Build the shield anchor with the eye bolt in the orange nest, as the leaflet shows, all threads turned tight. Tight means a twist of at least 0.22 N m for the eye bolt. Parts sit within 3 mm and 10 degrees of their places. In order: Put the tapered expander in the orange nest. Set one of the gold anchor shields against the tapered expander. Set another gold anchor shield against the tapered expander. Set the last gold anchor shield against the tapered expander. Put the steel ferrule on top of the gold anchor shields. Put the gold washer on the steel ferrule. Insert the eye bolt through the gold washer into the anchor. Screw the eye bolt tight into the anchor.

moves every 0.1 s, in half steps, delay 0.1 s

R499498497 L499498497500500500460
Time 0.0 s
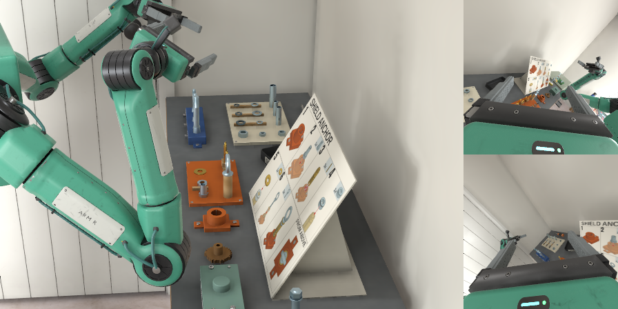C526 R478619621545506589580542456110e465707563 L468649741564506424432458439110e357700774

R498498489 L499504491502500501460
R498498476 L501510479506498502460
R498500454 L506522462509498504460
R498500431 L510536440515496506460
R500498416e487506465 L513552420521496508500
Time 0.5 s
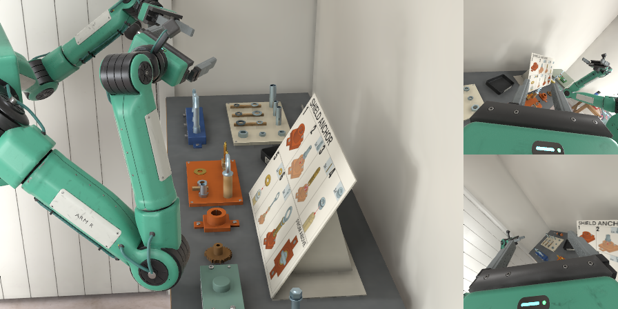C526 R478619612545506589580541456110e463707557 L470654733565514425434461435027e357700774

R500498410e483504455 L516560408525496507500
R500500410e472506427 L518566406526494510500
R500500415e470504431 L517568404526494510500
R498498431 L515566403526496510500
R499498452 L516568408526496510500e553508477
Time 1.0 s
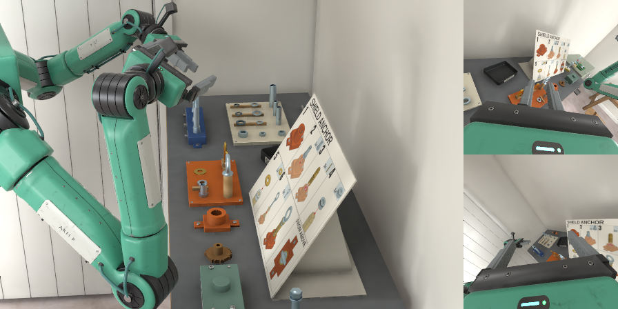C526 R478619589545506589580541456110e457708543 L475672706566537435440473424027e364699772

R500498477 L517572410526496510500e559514469
R498498493 L515572409525498512500e564514462
L514570411527498512500e568514457
L514572411527496512500
L514576413525498512500
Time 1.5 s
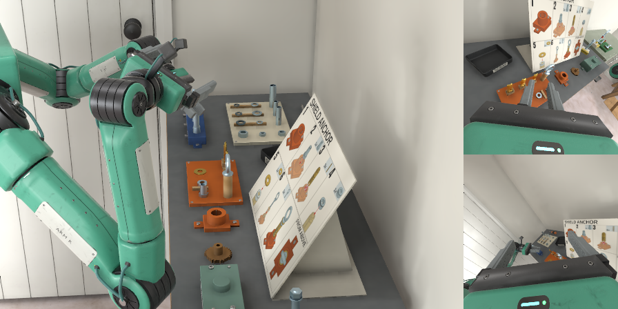C526 R478619586545507589580542456110e457708542 L480693681562559449445486418027e381704762

L513576415525498512500
R497498501 L513572421524498511500
L510564433522500510500
L506550451516500508500
L501532468511500506500
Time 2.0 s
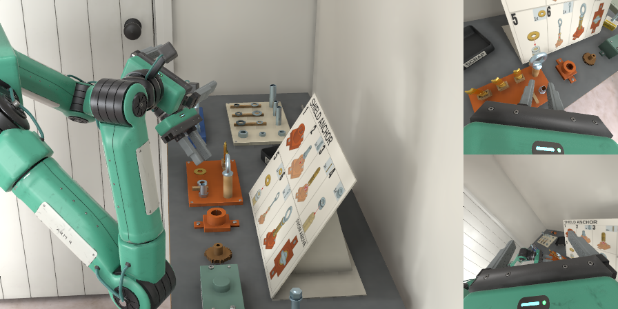C526 R478619585545507589580542456110e457708542 L483711661556574463446499416027e396707747

L499518485
L498506495502500501500
hold
hold
hold
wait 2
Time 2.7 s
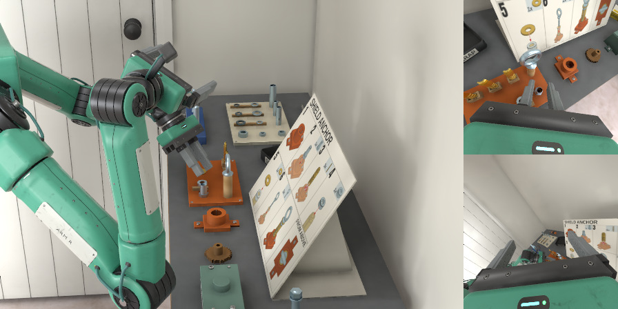C526 R478619586545506589580542456110e457708542 L483714659555576465446500416027e397707745

R495496502 L497496503
hold
R495496502
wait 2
L496504499
L498512499
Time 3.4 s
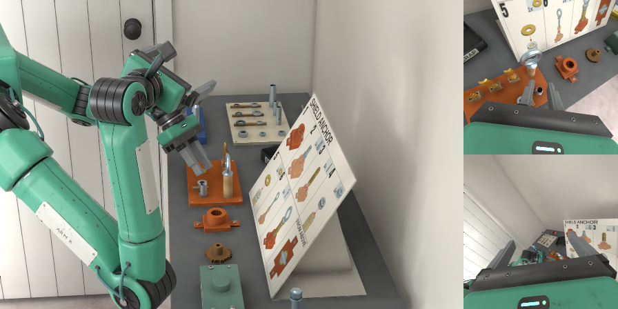C526 R478619586545506589580542456110e457707542 L483714659555576465446500416027e397707745

L498522499
L499528497
L499528497
L498526499
L497518501
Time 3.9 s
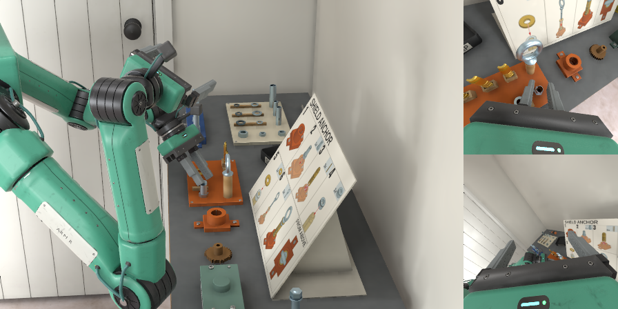C526 R478619586545506589580542456110e457707542 L483722659555576465446500416027e394710744

L498508499
L498502499
hold
L497498501500500500493
hold
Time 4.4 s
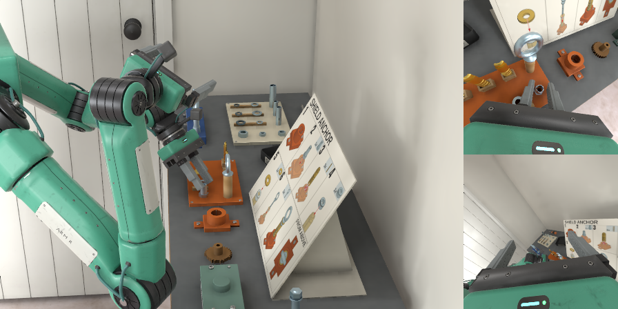C526 R478619586545506589580542456110e457707542 L483723658555576465446500416020e394711744

L497498501500500500493
hold
L499498502500500500494
hold
L497498501500500500494
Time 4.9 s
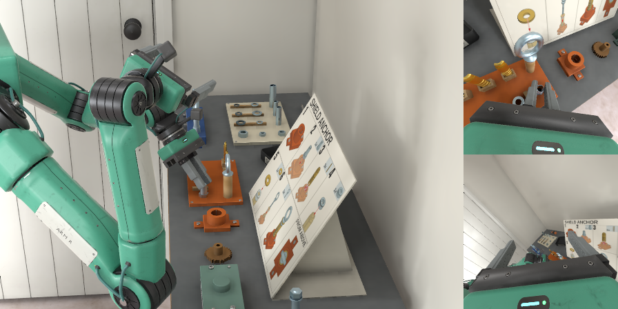C526 R478619586545506589580542456110e457707542 L483723659555576465446500416015e394711744

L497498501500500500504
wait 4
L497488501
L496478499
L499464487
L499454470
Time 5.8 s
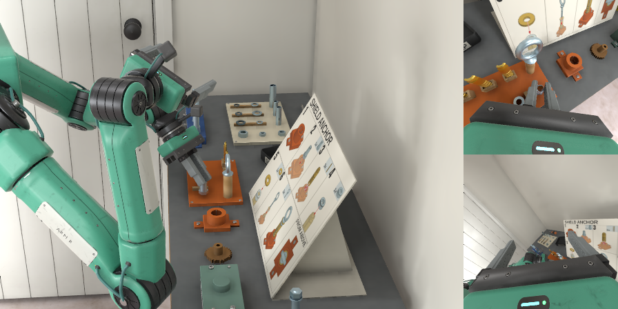C526 R478619586545507589580542456110e457707542 L484719657555576465446500416015e396709743

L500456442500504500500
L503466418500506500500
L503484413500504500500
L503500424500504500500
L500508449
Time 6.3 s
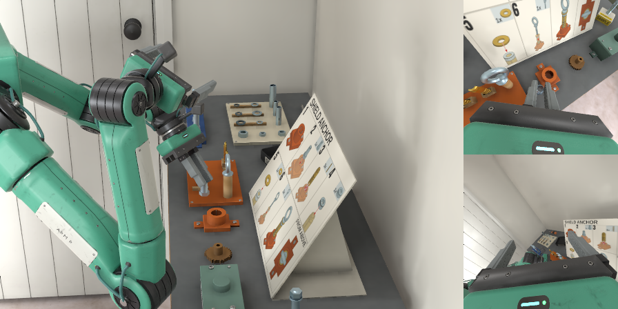C526 R478619586545506589580542456110e457707542 L485713637553577463443500418015e408707730

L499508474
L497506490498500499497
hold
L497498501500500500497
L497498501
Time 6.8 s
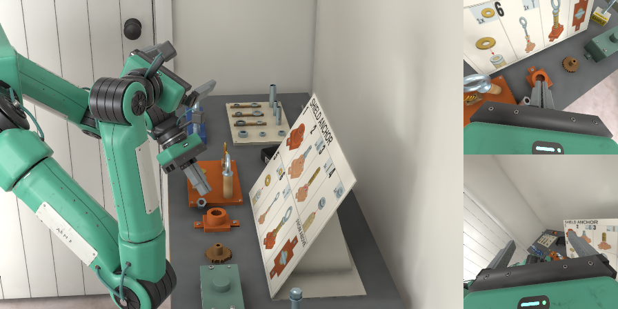C526 R478619586545506589580542456110e457707542 L485714634553576463443500418000e409708727

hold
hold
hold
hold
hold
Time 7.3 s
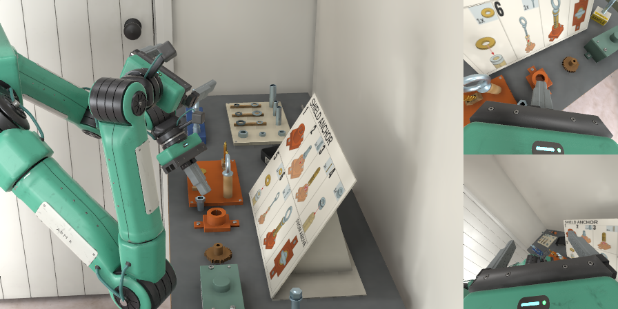C526 R478619586545506589580542456110e457707542 L485714634553576463442500418000e409708727

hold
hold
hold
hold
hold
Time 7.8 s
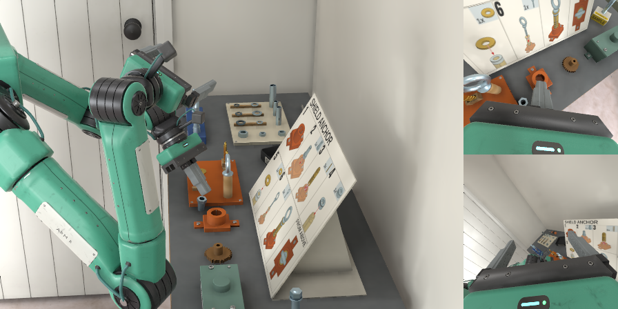C526 R478619586545506589580542456110e457707542 L485714634553576463442500418000e409708727

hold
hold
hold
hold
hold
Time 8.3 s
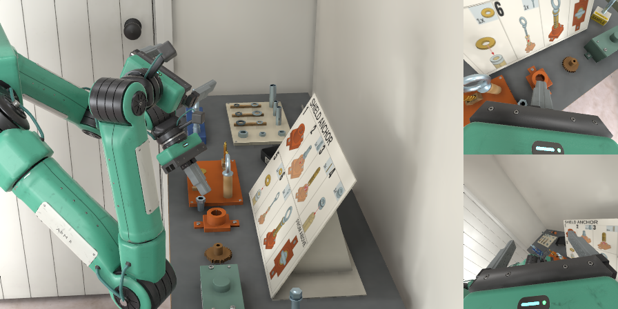C526 R478619586545506589580542456110e457707542 L485714634553576463442500418000e409708727

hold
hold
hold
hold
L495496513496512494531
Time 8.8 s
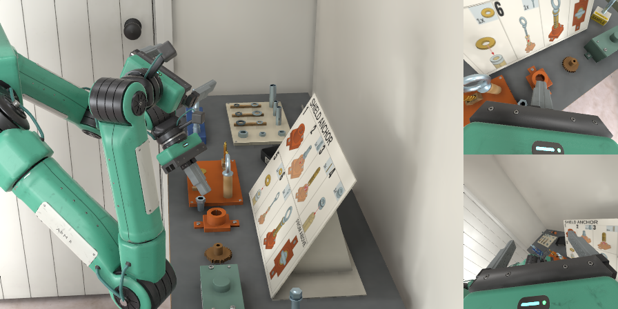C526 R478619586545506589580542456110e457707542 L485714634553576463442500418000e409708727

L490498526490526488500
L483506545481544482500
L477510555476556478500
L477520555475552480500
L482528547479542483500
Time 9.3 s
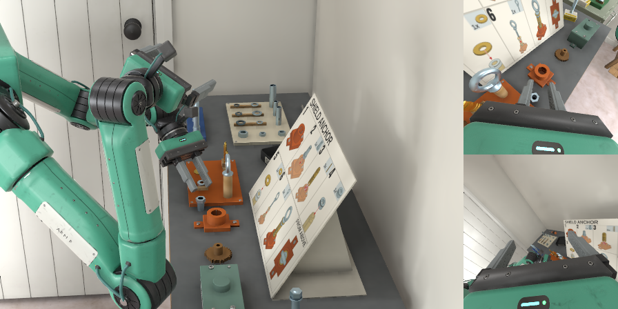C526 R478619586545507589580541456110e457707542 L481717645542560432415500447031e394709746

L489526528485526490500
L493518512493512495500
L497508503
L497502501500502500500
hold
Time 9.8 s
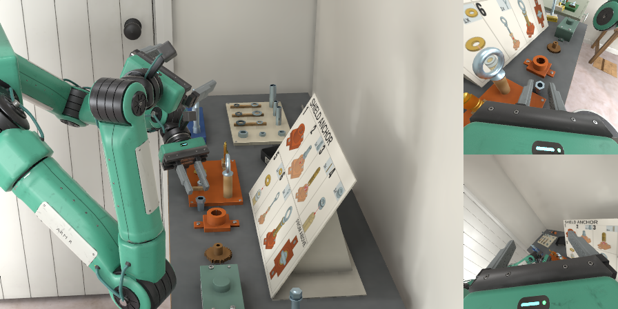C526 R478619586545506589580542456110e457707542 L480721649536553423409500458031e389710750

hold
L499504497496500499500
L501510492494500498500
L504516489493500495500
L505520487491500495500
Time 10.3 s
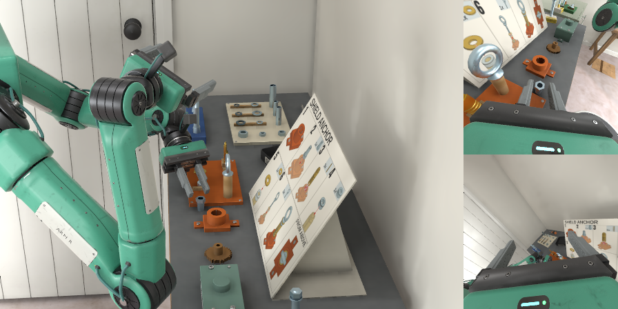C526 R478619586545506589580542456110e457707542 L480724648537550421409500458031e388712748

L502518490
L499510497
L498504499
hold
L497498501
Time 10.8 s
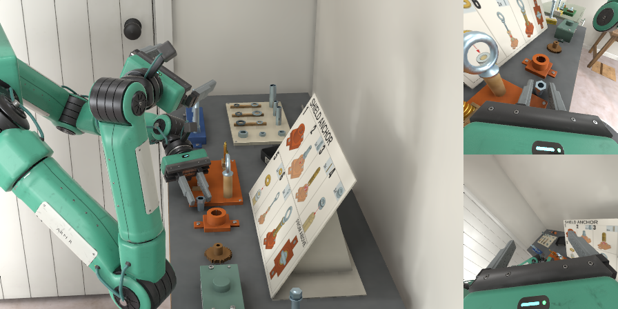C526 R478619586545506589580542456110e457707542 L481727646537547420409500458031e387715746

L499498502498500499491
hold
L497498501
L497498501500500500491
L497498501
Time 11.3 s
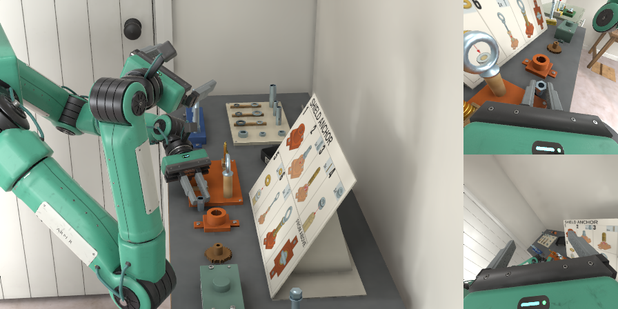C526 R478619586545506589580542456110e457707542 L481727646537547420409500458020e387715746

hold
hold
L497498501500500500491
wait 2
L497492501502502501500
L497486503506502502500
L496480505517504506500
L493478506530508511500
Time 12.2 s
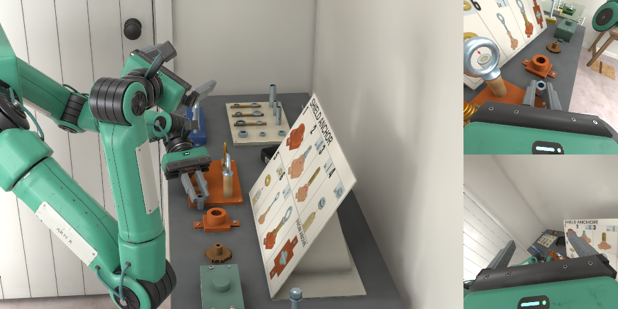C526 R478619586545506589580542456110e457707542 L481725647535552422409500460020e390711747

L492482510544512519500
L492492514557512524500
L494496517562514522500
L491500518563514520500
L490504520563514520500
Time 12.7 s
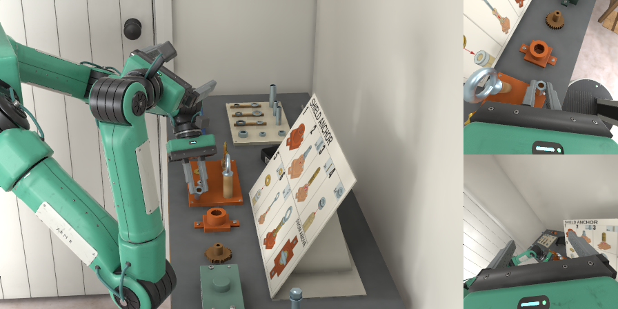C526 R478619586545506589580542456110e457707542 L479723650514589456404500471020e411690744

L493506519562514517500
L494508517559512514500
L492508514555512512500
L492508514550512510500
L493510512544510508500
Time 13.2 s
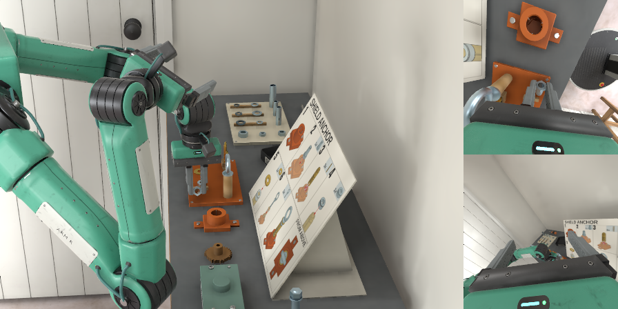C526 R478619586545506589580542456110e457707542 L478726655499600509401500483020e427673729

L495512509533508504500e525470456
L496512505523506502500e518470468
L497506503512502502500e512478481
L497502503
L497500501
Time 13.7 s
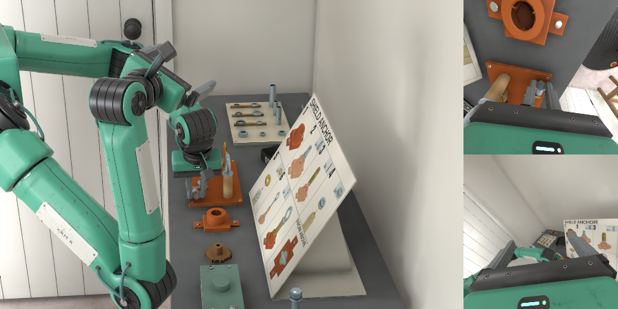C526 R478619586545506589580542456110e457707542 L478728656496596527401500487020e432667722

L497500501
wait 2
L498500499500500500512
hold
L497500501
hold
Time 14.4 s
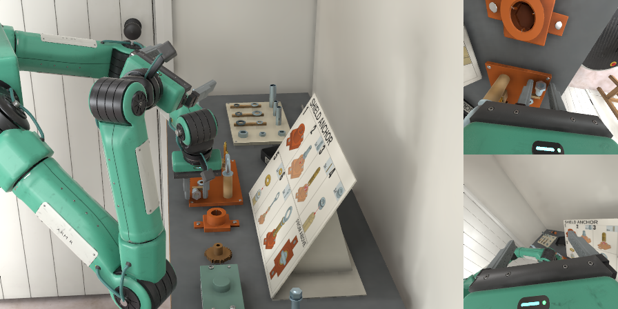C526 R478619586545506589580542456110e457707542 L478729656496596528401500487032e432667721

hold
hold
L498492499498500499503
L498486499494500498500
L497482501480500497500
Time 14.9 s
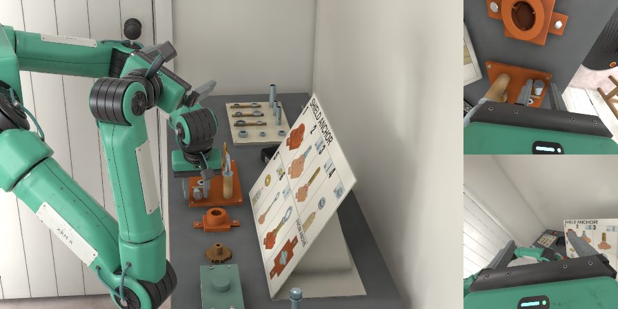C526 R478619586545506589580542456110e457707542 L478727656497597526401500487035e431667722

L499480504465500495500
L500484504449500494500
L499488502437500491500
L499490502431500491500
L499492502429500490500
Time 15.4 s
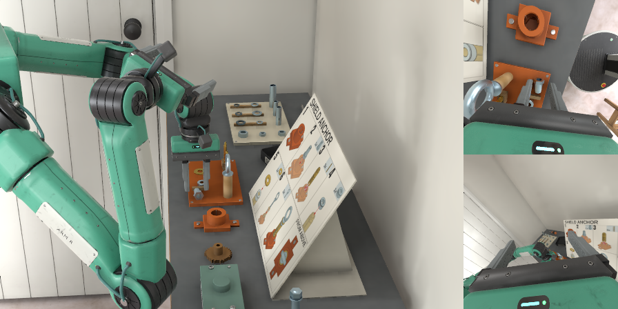C526 R478619586545506589580542456110e457707542 L478724656503597477401500487035e419677743

L499494502429500490500
L499494504429500490500
L498496506433500490500
L497496507442500491500
L498496506455500494500
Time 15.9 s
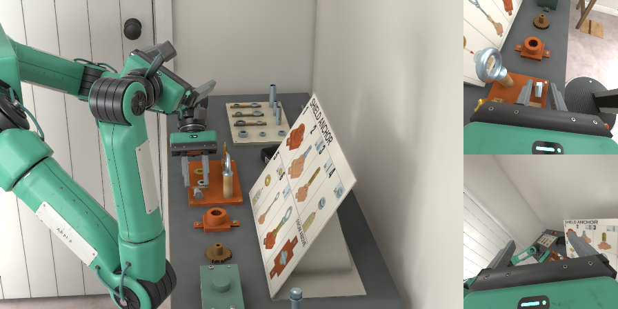C526 R478619586545507589580542456110e457707542 L478723658510564424401501487035e397698754

L497496503469500497500
L498498499
L498498499496500499500
hold
hold
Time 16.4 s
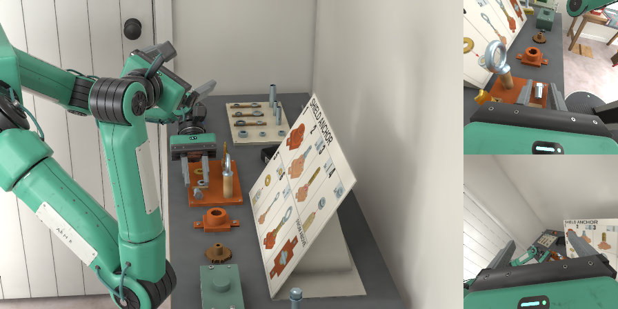C526 R478619586545506589580542456110e457707542 L478722658512553416401501487035e393703753

L497502501497498501500
L497506501494496500500
L499512502492494499500
L499516502492492499500
L499518502494494498500
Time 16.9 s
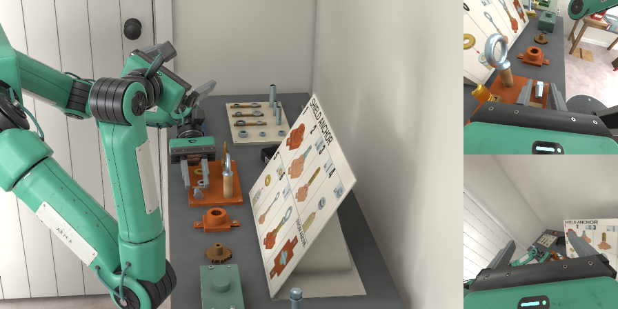C526 R478619586545506589580542456110e457707542 L479725658515549414402500482035e389707753

L499516502496496499500
L497512501
L498506499
L498502499
L497500501
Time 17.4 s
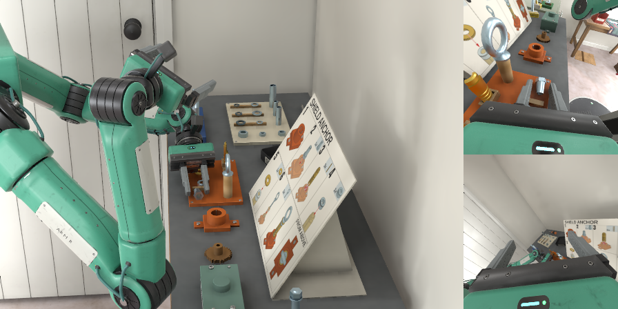C526 R478619586545506589580542456110e457707542 L479728658517547413402500481035e388709752

L497498501500500500491
hold
L497498501500500500491
hold
L497498501500500500492
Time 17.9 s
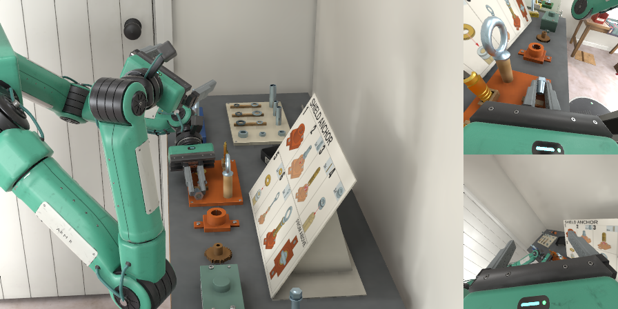C526 R478619586545506589580542456110e457707542 L479728658517547413402500481017e388709752

hold
L497498501499500497493
hold
L497498501500500500500
hold
hold
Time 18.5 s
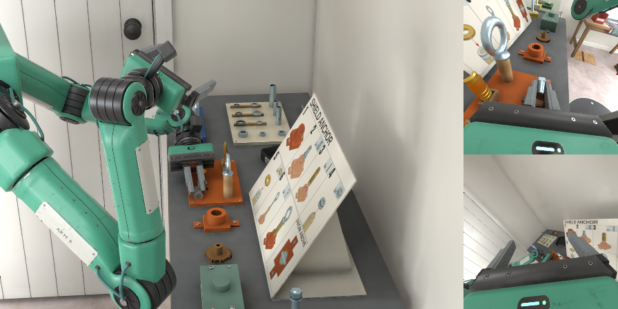C526 R478619586545506589580542456110e457707542 L479728658517547413402500481016e388709752

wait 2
L498494499502500501500
L498488499508500501500
L498482499522500504500
L497480501536500507500
L498482499551502511500
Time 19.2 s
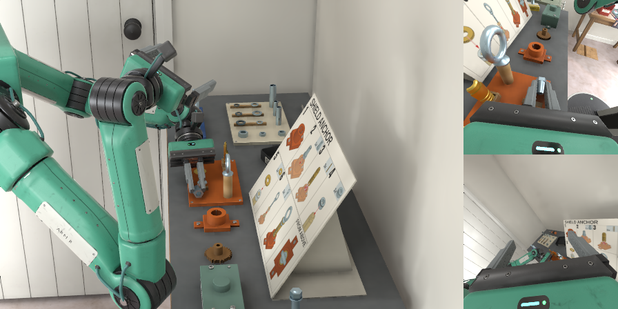C526 R478619586545506589580542456110e457707542 L479725658515560422402500481016e394701754

L496488499563502513500
L498492499570502514500
L497494501569502511500
L497496503567502510500
L497498503564502511500
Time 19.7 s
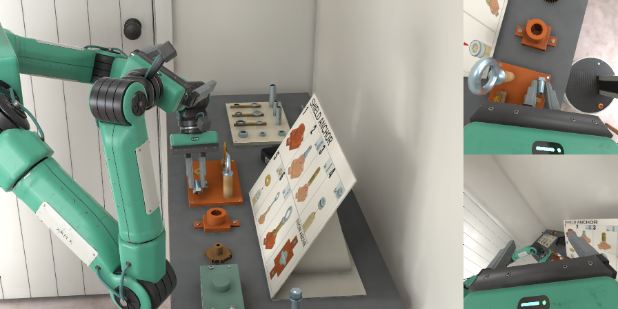C526 R478619586545506589580542456110e457707542 L478724658505596472402500482016e416678746

L497500501562502511500e567446419
L498502499556502510500
L496506499550500508500
L496508500542500507500
L497508501528502504500
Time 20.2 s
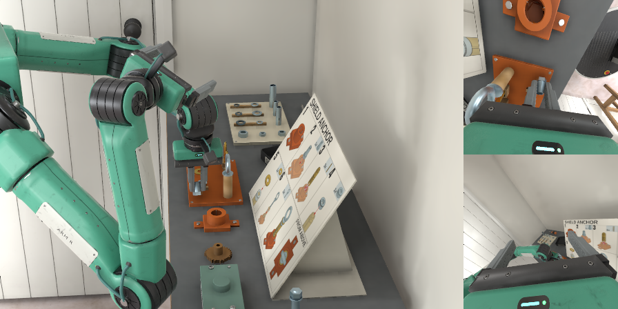C526 R478619586545506589580542456110e457707542 L478725658496597522401500483016e431666725

L497508501518502503500e515480467
L497506501e512474481
L498504499e505484493
Le501498498
hold
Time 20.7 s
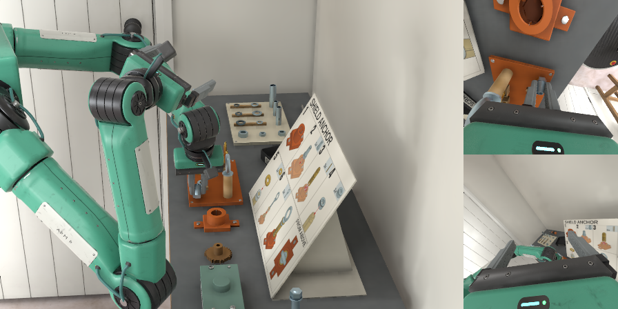C526 R478619586545506589580542456110e457707542 L479726658495595531401500484016e433661721

hold
L497504501498500499514
hold
hold
hold
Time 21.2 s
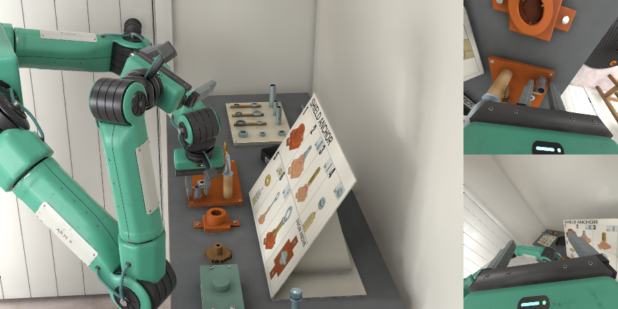C526 R478619586545507589580542456110e457707542 L479727658495595531401500484030e433662721

hold
L496498500500500500500
hold
hold
hold
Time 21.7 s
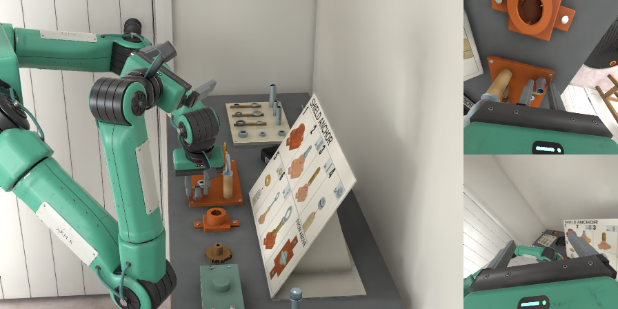C526 R478619586545506589580542456110e457707542 L478727658495595530401500484030e433662721

hold
L497488501
L497478501498498499500
L498462499492492499500
L496450499482484495500
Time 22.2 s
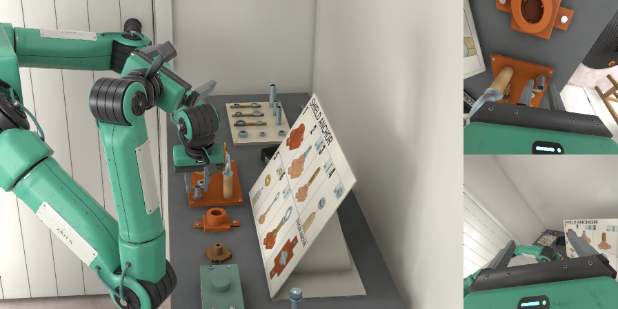C526 R478619586545506589580542456110e457707542 L478723658495596528402500481030e433660722

L495444496466468489500
L495446496451454482500
L498458495442444474500
L502474494439440464497
L505492498442438457500
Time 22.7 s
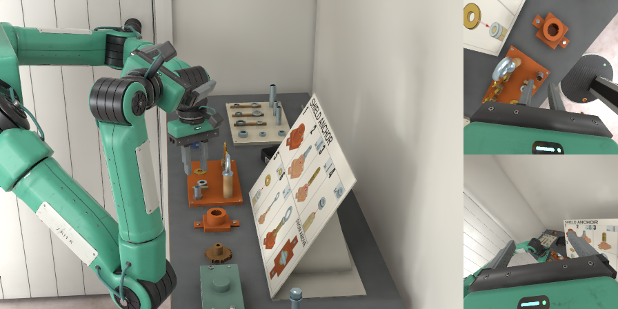C526 R478619586545506589580542456110e457707542 L478711656513598484419501441028e421667744

L506508500449440453500
L506524502461448457500
L504530501471460463500
L502526501485478477500
L499520502493490489500
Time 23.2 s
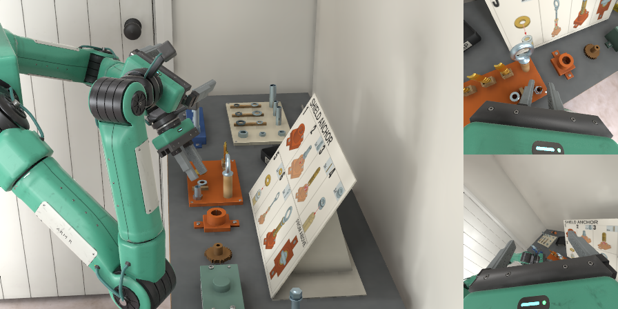C526 R478619586545507589580542456110e457707542 L480717656555577468450500413027e405686755

hold
hold
hold
hold
L497504501
L498512499
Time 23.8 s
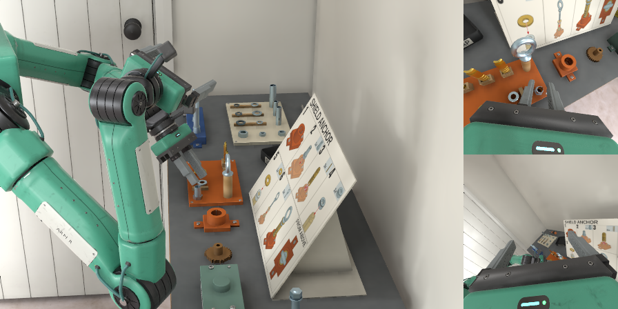C526 R478619586545506589580542456110e457707542 L480719656557576468452500412027e404688755

L498518499
L498518499
L497514501
L497510501
hold
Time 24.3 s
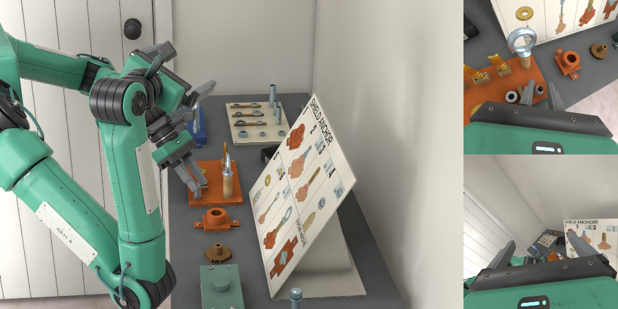C526 R478619586545506589580542456110e457707542 L480723656557576469452500412027e403690754

hold
L498498499500500500493
hold
L497498501500500500493
hold
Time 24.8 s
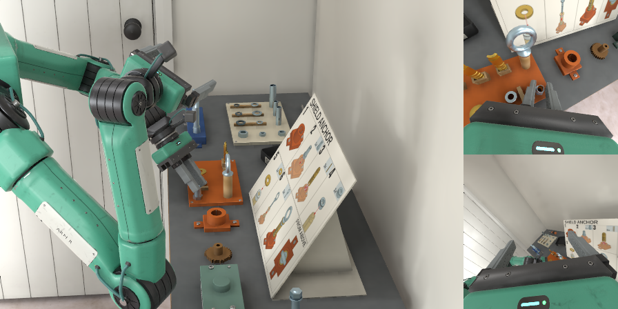C526 R478619586545506589580542456110e457707542 L480723656557576469452500412016e403690754

L497498501500500500494
hold
L497498501500500500494
L497498501500500500504
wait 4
L497490501
L498480499
L500466489500502500500
